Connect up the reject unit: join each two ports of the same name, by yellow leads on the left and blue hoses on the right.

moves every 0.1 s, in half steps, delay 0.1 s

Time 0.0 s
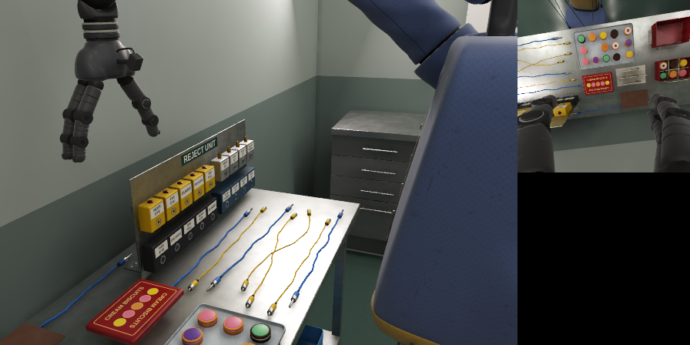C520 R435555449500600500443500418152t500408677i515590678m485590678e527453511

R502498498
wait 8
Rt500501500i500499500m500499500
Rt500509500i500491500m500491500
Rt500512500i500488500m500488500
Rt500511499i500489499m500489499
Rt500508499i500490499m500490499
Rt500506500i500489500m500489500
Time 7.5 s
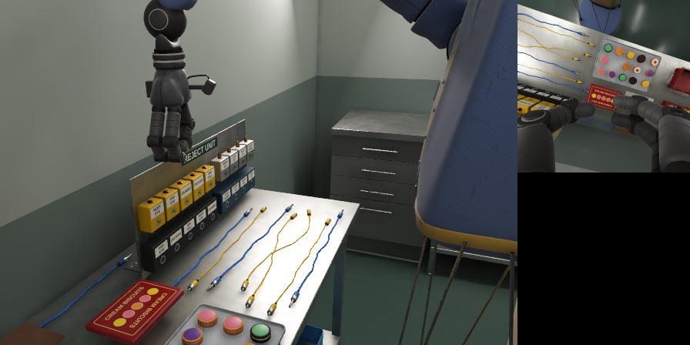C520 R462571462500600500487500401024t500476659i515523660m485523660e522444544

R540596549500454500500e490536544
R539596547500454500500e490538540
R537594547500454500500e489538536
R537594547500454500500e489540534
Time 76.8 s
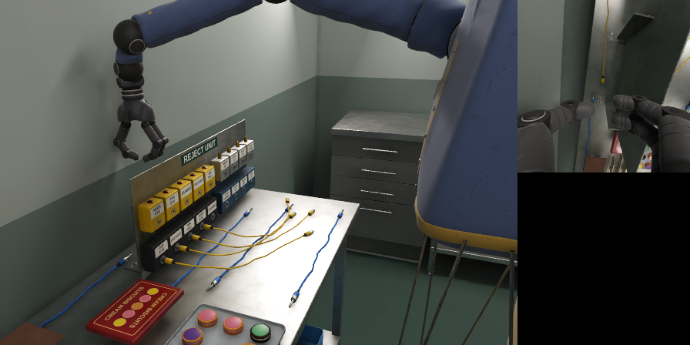C520 R416604555504600496596495471023t500477658i515523660m485523660e518480577

R501610496
R503610495
R504608497t500499500
R503606495
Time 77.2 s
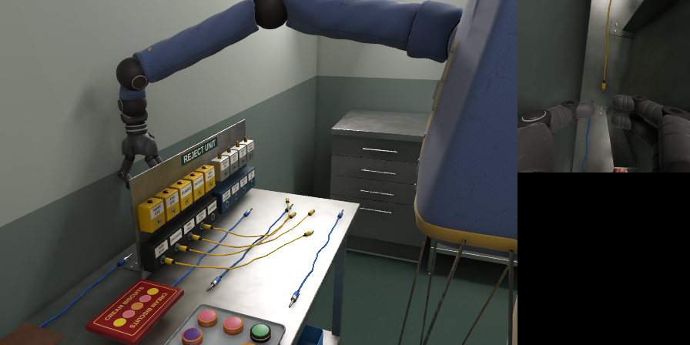C520 R416628555504600496596495471024t500476659i515523660m485523660e514497578

R503596495e487596496
R503586495e489588492
R506576497
R505566495
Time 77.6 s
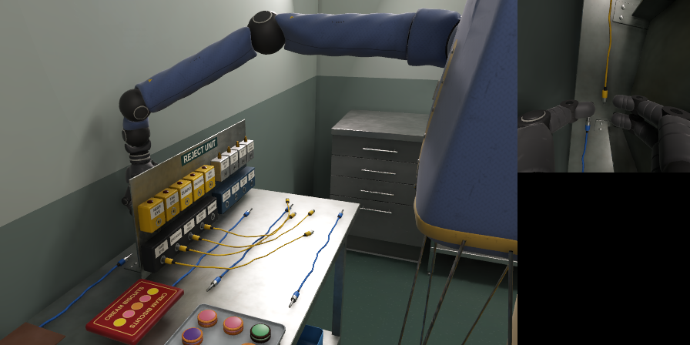C520 R416649555505600496596494471024t500476659i515523660m485523660e511514577

R505558495
R503544495
R504528497
R502512498
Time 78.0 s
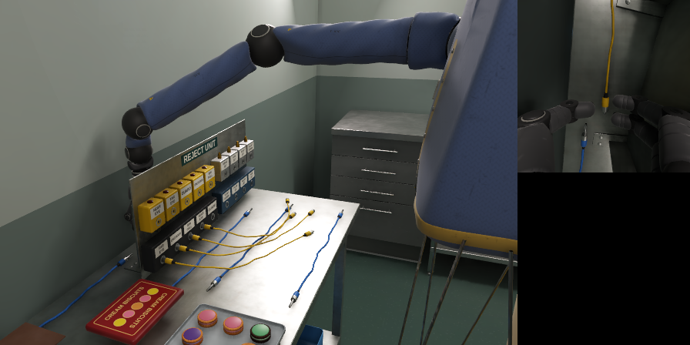C520 R417661554505600496596494471024t500476659i515523660m485523660e510523575

hold
hold
hold
R506514501
R511532504500500498500
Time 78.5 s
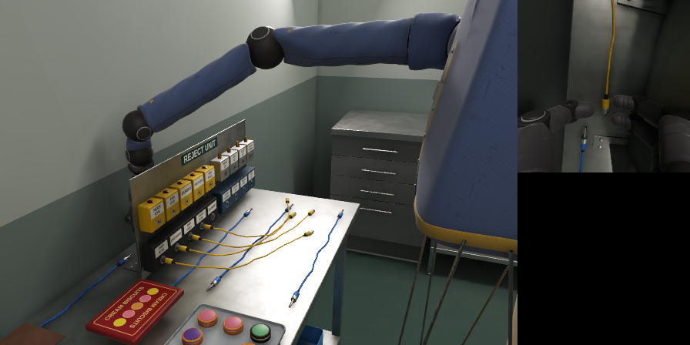C520 R416662554504600496596495471024t500476659i515523660m485523660e510525575

R511538504
R506532501500500498500
R502526498e497544482
R501522496e500548486
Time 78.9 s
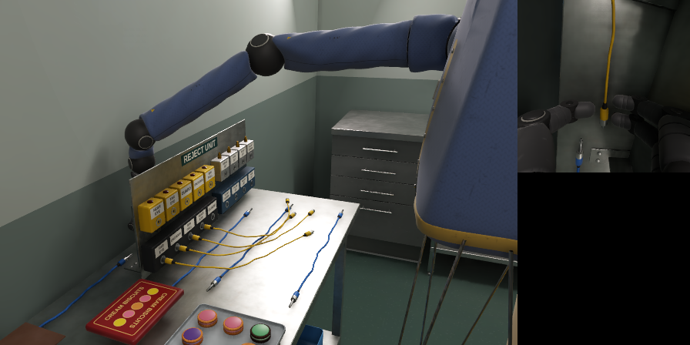C520 R418670556506600495595493471024t500476659i515523660m485523660e510530574

R504514497
hold
hold
Rt500503501i500496500m500496500
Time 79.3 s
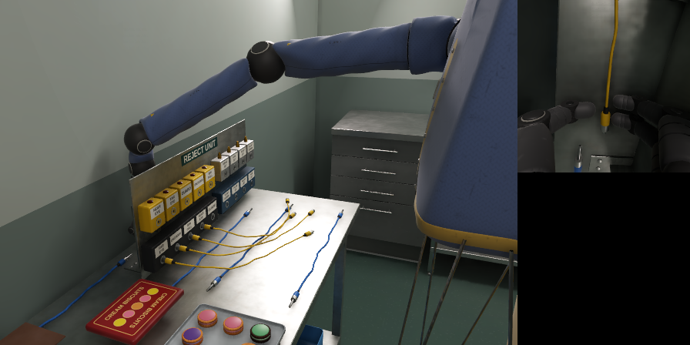C520 R418672555505600495595493471024t500476658i515523660m485523660e510535574

Rt500504501i500495500m500495500
Rt500504501m500495500
Rt500503501i500495500m500495500
Rt500502501i500495500m500495500
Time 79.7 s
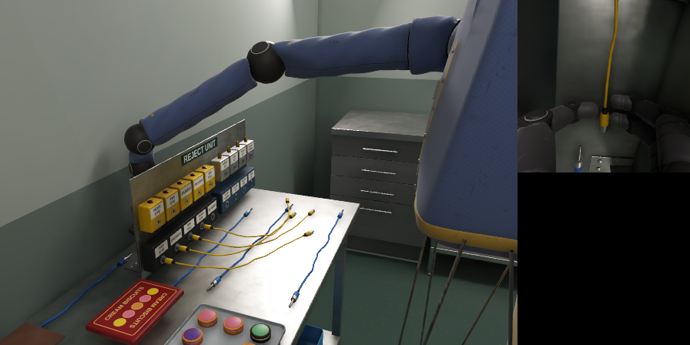C520 R418673556505600495595494471016t500480657i515518660m485519660e510535574

Rt500502501i500495500m500495500
Rt500503501i500495500m500495500
Rt500503501i500495500m500495500
Rt500498501i500495500m500501500
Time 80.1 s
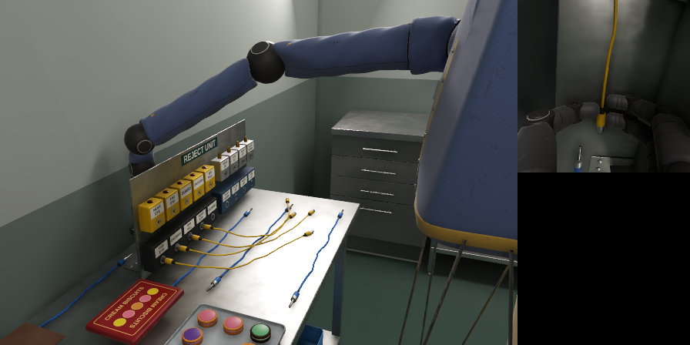C520 R418673556505600495595494471007t500483658i515513660m485513660e510535574

Ri500495500m500501499
Ri500495500
Ri500495500
Ri500495500
